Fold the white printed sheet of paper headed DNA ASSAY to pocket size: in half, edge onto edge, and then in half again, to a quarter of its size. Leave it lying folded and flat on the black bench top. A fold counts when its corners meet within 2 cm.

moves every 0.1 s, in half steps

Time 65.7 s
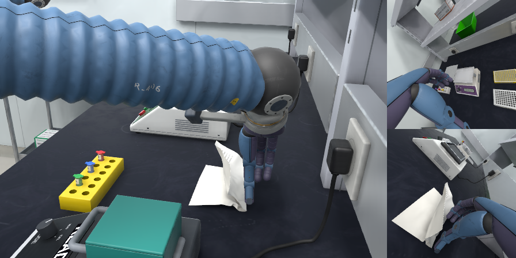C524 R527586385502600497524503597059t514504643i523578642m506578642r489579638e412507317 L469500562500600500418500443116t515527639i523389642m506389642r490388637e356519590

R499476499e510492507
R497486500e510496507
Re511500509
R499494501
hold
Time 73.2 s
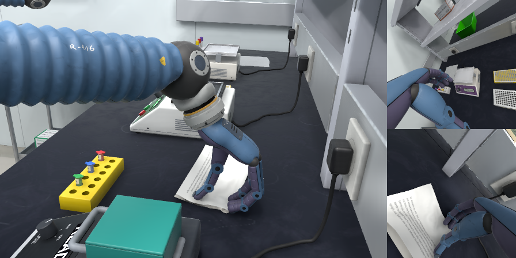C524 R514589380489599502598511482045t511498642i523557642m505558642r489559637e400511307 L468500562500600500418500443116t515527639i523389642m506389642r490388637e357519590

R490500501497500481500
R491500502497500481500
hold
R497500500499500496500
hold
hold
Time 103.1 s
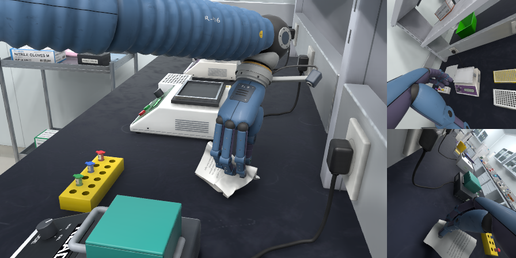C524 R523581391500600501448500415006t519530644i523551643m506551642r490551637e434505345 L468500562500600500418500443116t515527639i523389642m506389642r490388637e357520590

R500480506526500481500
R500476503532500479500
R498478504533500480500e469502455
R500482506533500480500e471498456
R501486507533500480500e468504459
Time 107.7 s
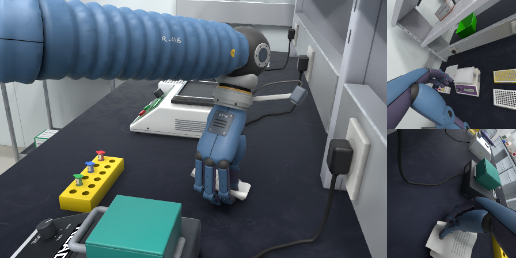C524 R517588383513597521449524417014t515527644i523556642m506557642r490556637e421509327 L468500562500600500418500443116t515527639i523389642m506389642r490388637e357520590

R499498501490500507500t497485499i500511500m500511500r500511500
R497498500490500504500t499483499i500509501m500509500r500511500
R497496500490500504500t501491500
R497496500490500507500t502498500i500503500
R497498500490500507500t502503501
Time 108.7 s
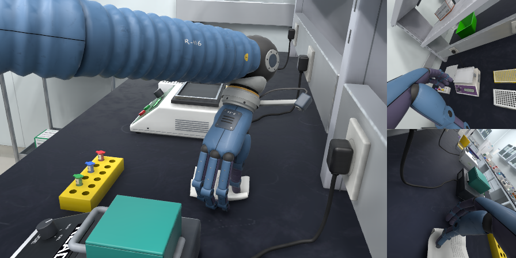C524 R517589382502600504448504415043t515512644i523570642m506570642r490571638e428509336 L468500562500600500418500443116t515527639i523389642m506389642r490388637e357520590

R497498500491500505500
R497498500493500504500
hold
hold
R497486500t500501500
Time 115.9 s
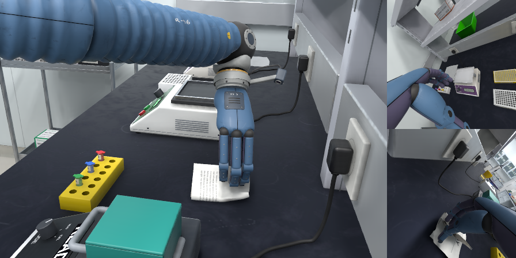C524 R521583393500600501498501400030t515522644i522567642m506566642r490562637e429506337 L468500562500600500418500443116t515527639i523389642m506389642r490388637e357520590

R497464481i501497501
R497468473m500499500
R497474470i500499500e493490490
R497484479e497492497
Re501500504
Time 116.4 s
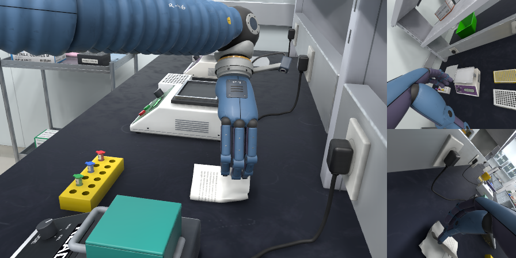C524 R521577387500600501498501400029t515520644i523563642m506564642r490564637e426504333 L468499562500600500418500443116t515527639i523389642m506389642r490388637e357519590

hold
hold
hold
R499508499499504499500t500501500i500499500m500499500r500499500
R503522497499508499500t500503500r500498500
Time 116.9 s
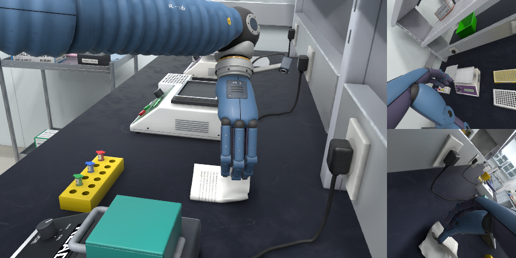C524 R521578387500600501496501400029t515520644i523563642m506564642r490564637e426505333 L468500562500600500418500443116t515527639i523389642m506389642r490388637e357520590

R503528500503506500500t501512500i499495498m500497499r500495500
R501528501506504500500t500501500i500500501m501500500r500499500
R497526500507502499500i500500501m500499501
R496524501509500498500m500500501
R497520500510500499500
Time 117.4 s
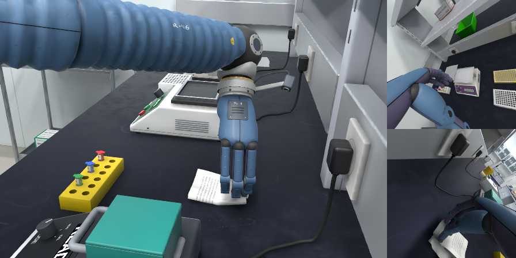C524 R522586387501600505493505400024t515523644i523562643m506562642r490562637e427507334 L469500562500600500418500443116t515527639i523389642m506389642r490388637e357520590

R497516500510500499500t500499500
R497508500
hold
Rt500499500
hold
hold
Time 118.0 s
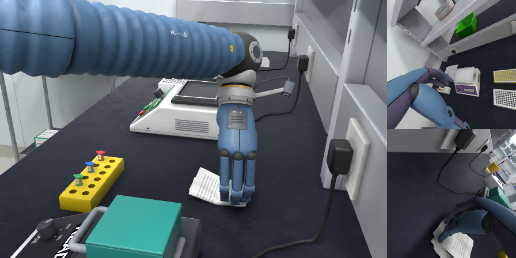C524 R522589387501600510493510401024t515522644i523561642m506561642r490562637e426508333 L468500562500600500418500443116t515527639i523389642m506389642r490388637e357520590

R497500503493500501500
R497500506487500501500i501501500
R497500506490500501500t501499500
R497500503494500500500m500501501
hold
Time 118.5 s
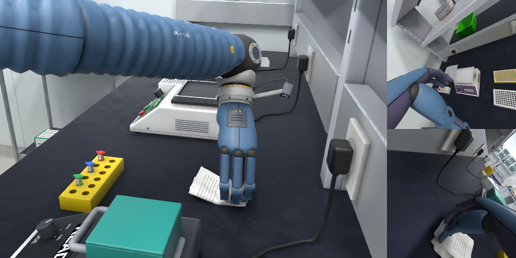C524 R522589387501600504493504400025t515522644i523561642m506561642r490562637e427508335 L468500562500600500418500443116t515527639i523389642m506389642r490388637e357520590

R497498500m500502500
Rt501506500i500494500m500494500r500494500
hold
hold
hold
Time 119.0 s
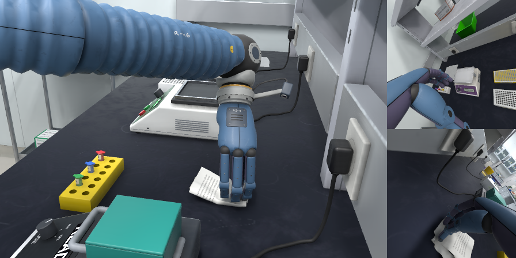C524 R522589387501600503493503400016t515525644i523556642m506555642r490556637e428508335 L468500562500600500418500443116t515527639i523389642m506389642r490388637e357520590

R497498500
Rt501503500
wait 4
R497492500
R497486500e504492507
R497482500
R497480503500500500500
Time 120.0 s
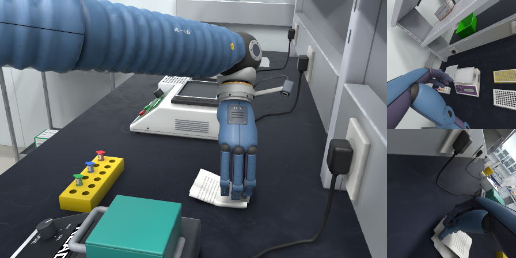C524 R522588387501600503493503400013t516527644i523555642m506555642r490556637e427507335 L469499562500600500418500443116t515527639i523389642m506389642r490388637e357519590

R496488501
hold
hold
hold
R493476501t499498500i500502500m500502500r500502500
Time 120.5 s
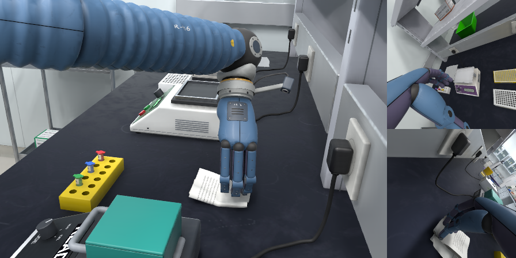C524 R522586387500600503493503400013t516527644i523555642m506555642r490556637e427507335 L468500562500600500418500443116t515527639i523389642m506389642r490388637e357519590

R487460501t499495500i500505500m500506500r500505500
R480458499499502499500t499491500i500509500m500509500r500508500
R472464499497504500500t499489500i500510500m500510500r500510500
R463472501499506501500t500490500i500509500m500509500r500509500
R459476503499506501500
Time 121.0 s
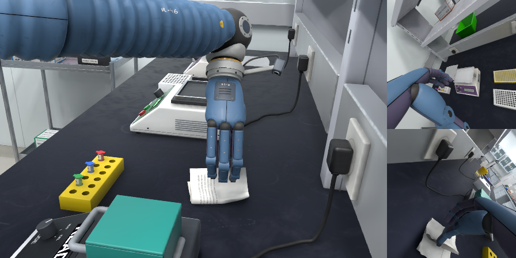C524 R515578387501600502490502401039t515514644i523568642m506568642r490569637e425506331 L468500562500600500418500443116t515527639i523389642m506389642r490388637e357519590

R455482504497504500500
R456486502497502500500t500499500
R470490503499502501500
hold
hold
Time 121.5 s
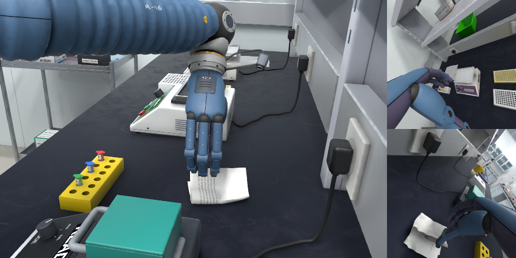C524 R509576388501600501488501401042t515513644i523569642m506570642r490570637e422506328 L468500562500600500418500443116t515527639i523389642m506389642r490388637e357519590

hold
hold
R496498493500484500500
R496502487503470500500
R496506487503468500500
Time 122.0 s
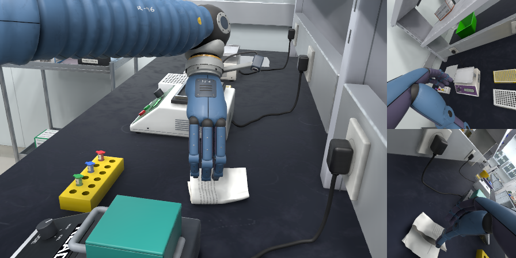C524 R508577386500600501499501400042t515513644i523569642m506570642r490570637e420506325 L468500562500600500418500443116t515527639i523389642m506389642r490388637e357519590

R496510493501474499500
R497516500500484500500
R498522507500492500500
R497526511500496500500
R495526513e512500513
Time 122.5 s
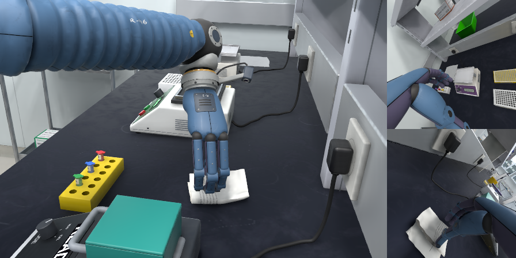C524 R508583387499600502513502401042t515513644i523569642m506570642r490570637e418508324 L468500562500600500418500443116t515527639i523389642m506389642r490388637e357519590

R494524511e512498513
R497520508
R496520504
R497516503
hold
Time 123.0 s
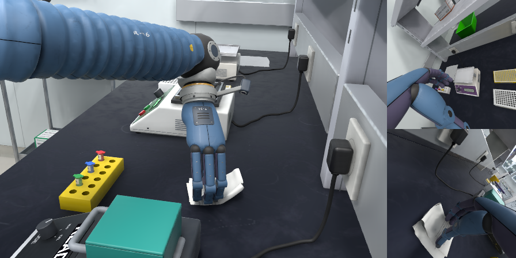C524 R508589389499600502513502401042t515513644i523569642m506569642r490570637e420508325 L468500562500600500418500443116t515527639i523389642m506389642r490388637e357519590

R497500500i500502501
Rm500501500
hold
hold
Rt500502500i500497500m500496500r500496500
Rt501507500i500494500m500493500r500493500
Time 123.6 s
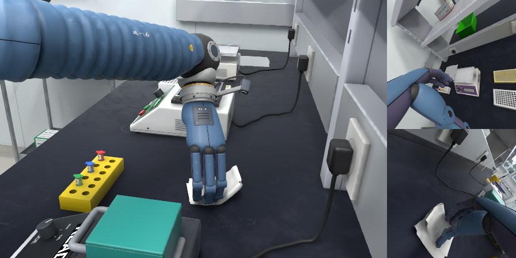C524 R508589389500600502513502401040t515513644i523568642m506568642r490568637e420508325 L468500562500600500418500443116t515527639i523389642m506389642r490388637e357519590

hold
hold
hold
hold
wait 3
R499486499t499497500i500504500m500505500r500506500
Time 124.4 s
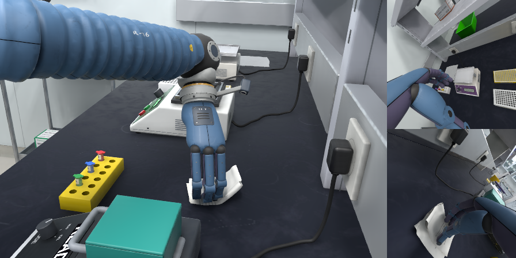C524 R508589389499600502513502401032t516518644i523565642m506564642r490564637e420508325 L468500562500600500418500443116t515527639i523389642m506389642r490388637e357519590

R497474497t499496500i500505500m500507500
R499462496m500506500
R502456493i500501500m500502500
R509456492m500499500
R516460491
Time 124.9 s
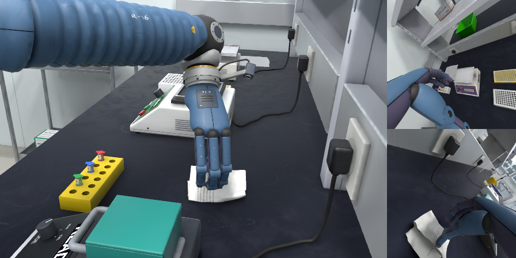C524 R510580387500600502513502401041t515513644i523569642m506569642r490569637e419507324 L468500562500600500418500443116t515527639i523389642m506389642r490388637e357519590

R526466493
R530474494
R520484498
hold
hold
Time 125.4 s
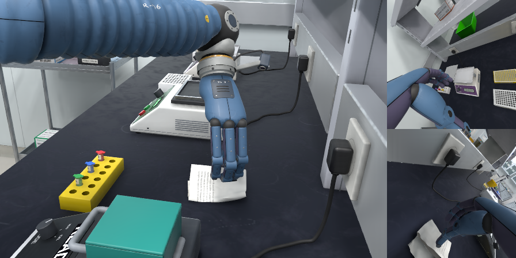C524 R515577386499600502513502401041t515513644i523569642m506569642r490569637e420506326 L469500562500600500418500443116t515527639i523389642m506389642r490388637e357519590

hold
R494506508499508499500
R492518515499514499500
R492524518499512499500e520498522
R492526512500508500500
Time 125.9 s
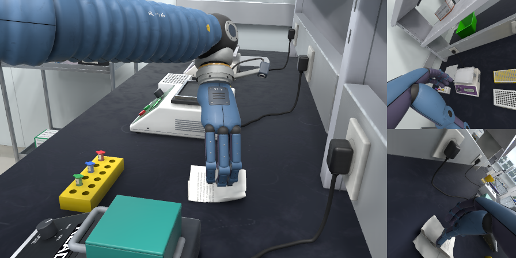C524 R514581388500600501505501400041t515513644i523569642m506569642r490569637e422506329 L469500562500600500418500443116t515527639i523389642m506389642r490388637e357519590

R495522510
R497522508
R495522507
R497520506
R498516504
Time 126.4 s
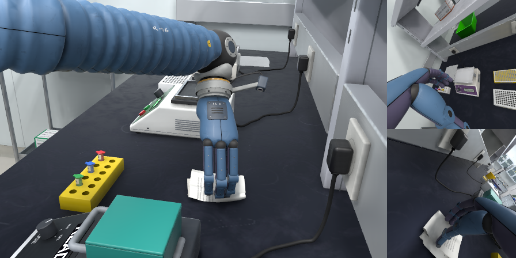C524 R514588390500600501504501400041t515513644i523569642m506569642r490569637e424507331 L468500562500600500418500443116t515527639i523389642m506389642r490388637e357519590

R497512503
R496506501t500501500
hold
R496502498500500500500
hold
Ri500501500
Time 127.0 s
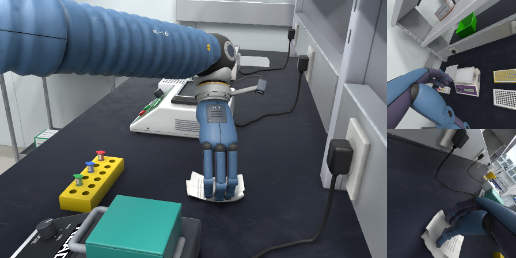C524 R514589390501600501504501400040t515513644i523568642m506568642r490569637e424508331 L468500562500600500418500443116t515527639i523389642m506389642r490388637e357519590

R497500500t500502500i500502500m500502500r500502500
Ri500510500m500510500r500510500
hold
hold
hold
hold
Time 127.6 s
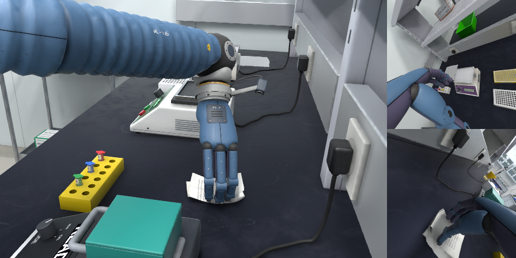C524 R514589391500600501504501400043t515517644i523574641m506576641r490579637e424508331 L468500562500600500418500443116t515527639i523389642m506389642r490388637e357519590

hold
hold
hold
hold
Rm500509501r500508500
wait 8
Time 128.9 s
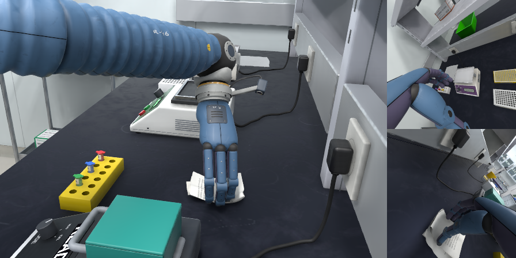C524 R514589390500600502504502400049t515517644i523575641m506586642r490587637e424508331 L468500562500600500418500443116t515527639i523389642m506389642r490388637e357519590

R494500500500500492500
R492502500501500483500
R490502498501500477500
R490502498501500480500m500501500
R492502500500500489500
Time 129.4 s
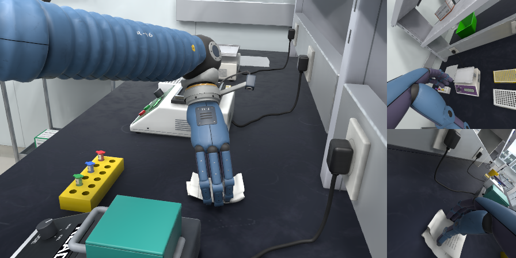C524 R513589390514599502505502400050t515516644i523577642m506585642r490587637e421508327 L468500562500600500418500443116t515527639i523389642m506389642r490388637e357519590

Rm499503501
Rt500499500
R497502500m498504502
hold
R497502500499502499500m499504503
R496502501496502498500
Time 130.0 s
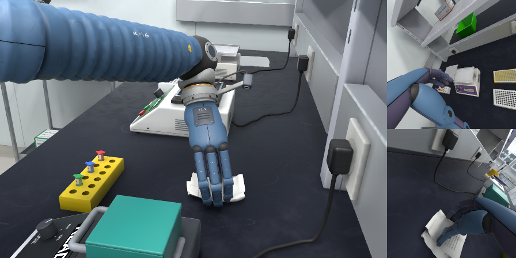C524 R513589390516599502505501400052t515515644i523578642m505586642r490587637e421508327 L468500562500600500418500443116t515527639i523389642m506389642r490388637e357519590

Rm500505503
hold
Rm501505501
Rm501505499
Ri500494500m501495499r500492500
Rm500485499r500487500
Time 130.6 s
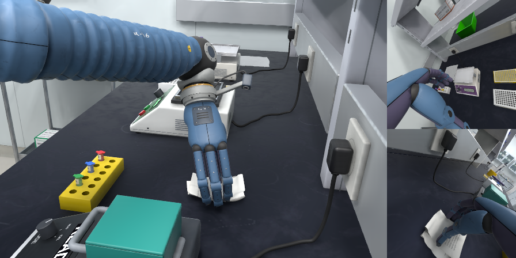C524 R513589390516599500504500400053t515515644i523577642m507588642r490585637e421508327 L468500562500600500418500443116t515527639i523389642m506389642r490388637e357519590

Rm500486500r500488500
hold
Rm500494499
Rm500493499
Rm500492499
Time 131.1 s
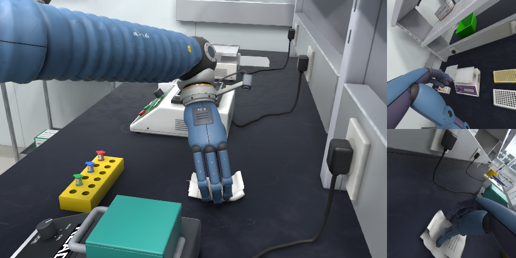C524 R513589390516599501504500400045t515514644i523573642m507575642r490574637e421508327 L468500562500600500418500443116t515527639i523389642m506389642r490388637e357519590

Rm500491498
Rm500492498
hold
hold
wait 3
R497490500499498501500
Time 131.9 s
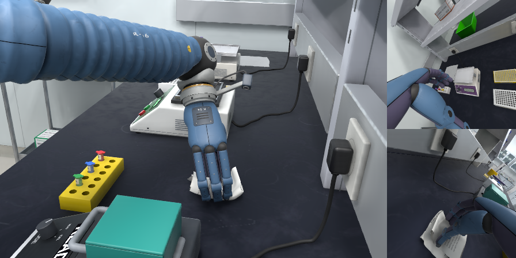C524 R513589390516599501504500400042t515514644i523572642m507568641r490573637e421509327 L468500562500600500418500443116t515527639i523389642m506389642r490388637e357519590

R499476499498498504500
R501464499500500506500
R503458497501500510500m500499500
R510458496501500513500
R517458492499500514500e517488522
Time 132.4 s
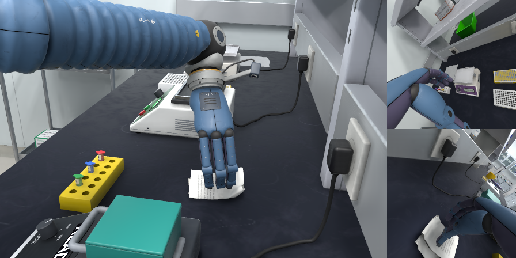C524 R514583390510599501505501400039t515515644i523572642m507565640r490573637e422507327 L468500562500600500418500443116t515527639i523389642m506389642r490388637e357519590

R526462493499500514500e523484528
R530466491500500511500
R519480497500500506500
R504490499
R497494500500500500500
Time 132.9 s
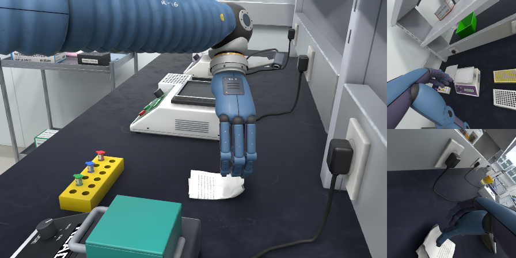C524 R520576388500600501504501400039t515515644i523572642m507565640r490573637e425505331 L469500562500600500418500443116t515527639i523389642m506389642r490388637e357519590

hold
R497496500500498500500t500497500i500499501m499506502r500498500
R496496501500484500500t500494499i500502500m499510501r500502500
R491496502499470499500t500491499i500506500m499512501r500506500
R490496504499464499500t500489499i500509500m500511500r500509500
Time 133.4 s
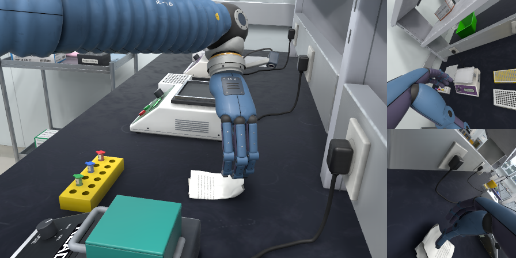C524 R520576388500600501512501401047t515511644i523573642m506573642r490574637e423505329 L468500562500600500418500443116t515527639i523389642m506389642r490388637e357519590

R490496504500462500500t500489498i500509500m500509500r500509500
R490494504500460500500t500493499
R490494504500462500500
R491496505500462500500
R490496504500462500500
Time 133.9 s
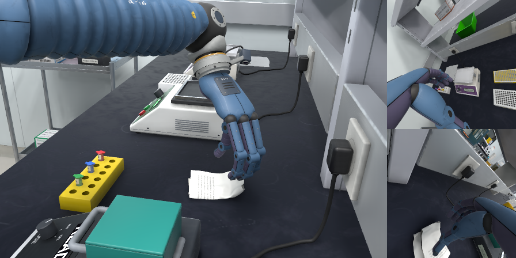C524 R517576389499600501549501413069t515499643i523583642m506583642r490584637e417506323 L468500562500600500418500443116t515527639i523389642m506389642r490388637e357519590

R490496504500462500500
R490496504501462499500
R490496504501462499500
R491496502500462500500
R490496504500462500500
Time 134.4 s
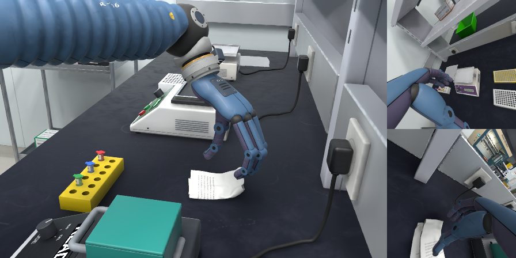C524 R516576390499600500574501433069t515499643i523583642m506583642r490584637e411508316 L468500562500600500418500443116t515527639i523389642m506389642r490388637e357519590

R490498504500464500500
R490500504500464500500
R490500507501462499500
R490500504503462500500
R489500502501462501500
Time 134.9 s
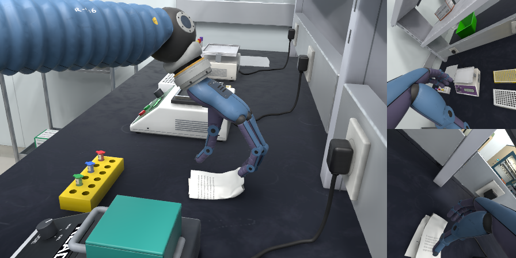C524 R514577391499600500594501466069t515499643i523583642m506583642r490584637e404509311 L468500562500600500418500443116t515527639i523389642m506389642r490388637e357519590

R489500502500462500500
R490500504501462499500
R488500505501462499500
R490500504500466500500
R494498503500478500500
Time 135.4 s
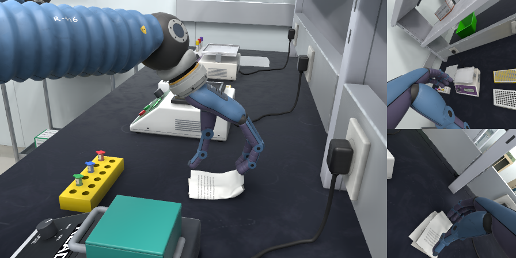C524 R511579392499600499600501501069t515499643i523583642m506583642r490584637e399510306 L468500562500600500418500443116t515527639i523389642m506389642r490388637e357519590

hold
hold
hold
R497508500
R499522501
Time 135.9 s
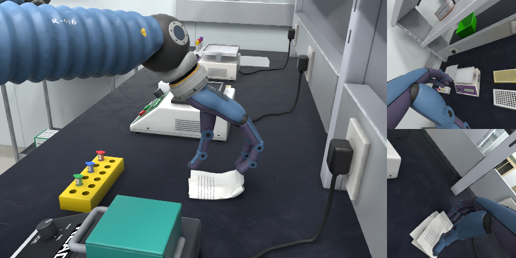C524 R512579392499600499600501504069t515499643i523583642m506583642r490584637e399510306 L468500562500600500418500443116t515527639i523389642m506389642r490388637e357519590

R501528501
R501526501
R501524501
R500520500
R500516500
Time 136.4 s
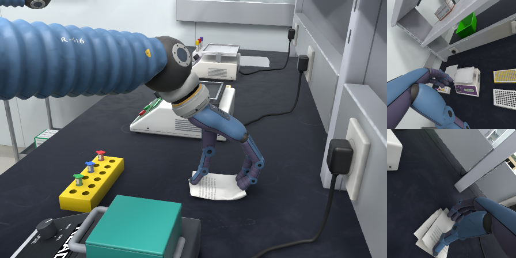C524 R512587392499600499600501504069t515499643i523583642m506583642r490584637e400510307 L468500562500600500418500443116t515527639i523389642m506389642r490388637e357519590

R500512500
R497506500
Rr500499500
R497500500
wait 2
Ri500502500
hold
Ri500502501
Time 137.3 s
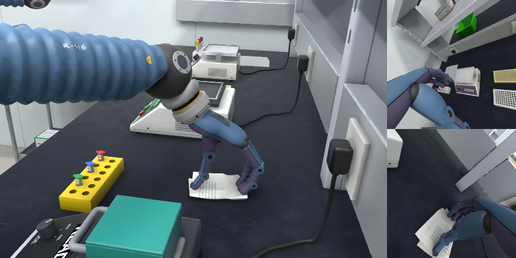C524 R513590392499600500600501504069t515499643i523583642m506583642r490585637e401510308 L468500562500600500418500443116t515527639i523389642m506389642r490388637e357519590

hold
Rr500499501
hold
hold
Rt501510501i500491500m500490500r500490499
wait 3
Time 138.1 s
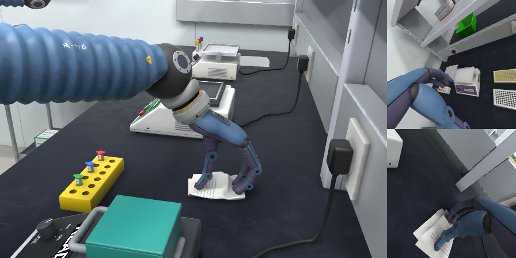C524 R513589392499600500600501504052t516508644i523576643m506574642r490575637e401510308 L468500562500600500418500443116t515527639i523389642m506389642r490388637e357519590

hold
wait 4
R496492498
R496482498
R496474498
R496468498
